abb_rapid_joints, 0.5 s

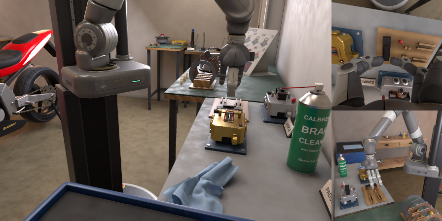R joints -39 21 11 115 -20 52 -93, 379 355 86, 0 -1 -100, -68 74 -1, 15, tips 0 -20 158, 30 125 157, 0 18 160, -30 122 159. Torso joints 735. Base. Camera 951 -346 357, -75 55 -36, 59 81 1
MoveAbsJ [-39.1,21.5,10.8,114.6,-20.1,52.2,-92.8], vmax, fine, tool0;
g_MoveTo 15.0;
Set_thumb [0.0,-20.1,157.8];
Set_index [30.3,124.7,157.1];
Set_middle [0.0,18.2,160.4];
Set_ring [-30.3,122.3,159.2];
Set_torso [734.9];
Set_base [0.0,0.0,0.0];

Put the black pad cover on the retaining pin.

MoveAbsJ [-38.4,22.7,11.0,115.7,-18.8,48.8,-92.4], vmax, fine, tool0;
Set_thumb [0.0,-20.3,157.9];
Set_index [30.3,124.3,157.5];
Set_middle [0.0,18.3,160.3];
Set_ring [-30.3,125.1,157.1];
Set_base [0.2,0.0,0.0];
